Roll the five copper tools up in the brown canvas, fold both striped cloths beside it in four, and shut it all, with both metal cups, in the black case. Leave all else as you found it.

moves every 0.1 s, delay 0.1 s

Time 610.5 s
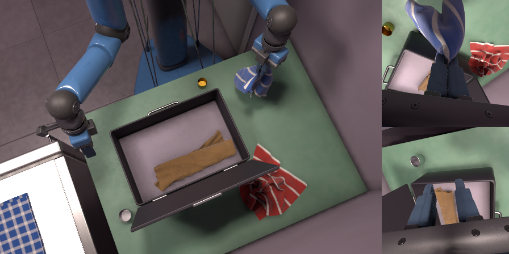C578 R425764291504595468463531588031e443742379 L559767356496597478566485426006e540741440

L514506521500512493500
L508503513500508496500
hold
L500500500
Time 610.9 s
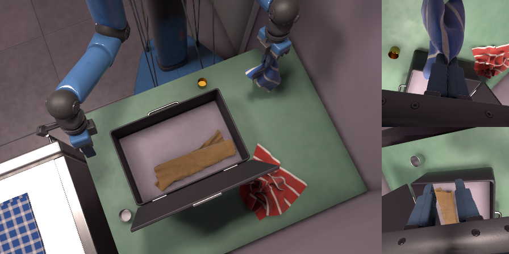C578 R425764291504595468463531587031e443742379 L563768362500597477556481419006e537739445

L500500500
hold
L501503503501501500500
L502511510502503499500
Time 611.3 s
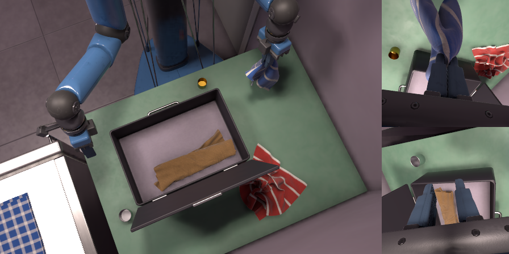C578 R425764291504595468463531588031e443742379 L563769363500598478555482419006e537739446

L503519516504505498500
L503522518504506497500
L503522518504506497500
L503522518504506497500
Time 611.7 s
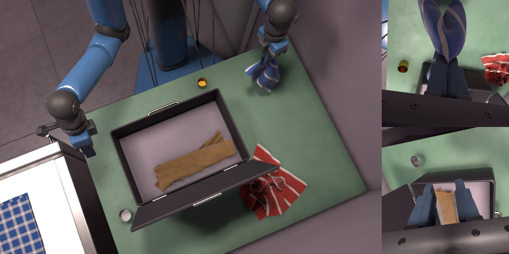C578 R425764291504595468463531587031e443742379 L564778370502599484548485413006e534737452

L503522518505506498500
L503521518505506498500
L503521516504505498500
L501519509504503499500
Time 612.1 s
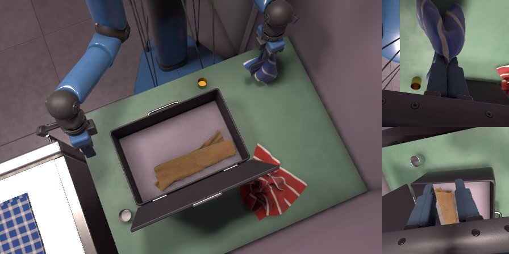C578 R425764291504595468463531588031e443742379 L566788378504599491539490409006e531735456

L500517503504501501500
L500516500504500502500
L501515497504500502500
L503512492504500501500
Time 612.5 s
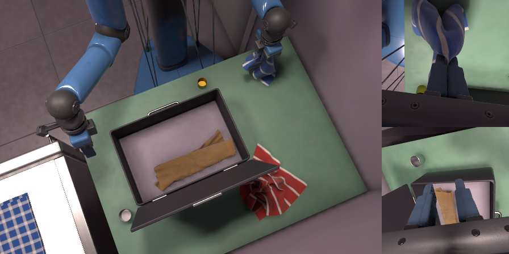C578 R425764291504595468463531587031e443742379 L566795378501600497539497408006e532737453

L505509488503500501500
L506509487503500501500
L506509487503500501500
L506509486503500501500
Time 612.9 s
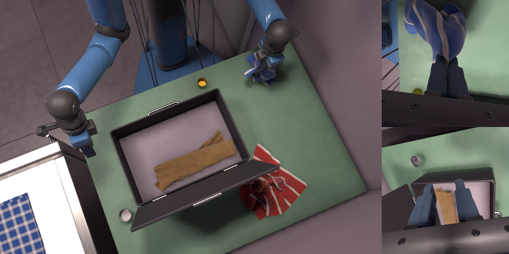C578 R425764291504595468463531587031e443742379 L568800372500600501539501408006e536740445

L506509486503500502500
L505509488
L505509488502500501500
L504509489503500501500
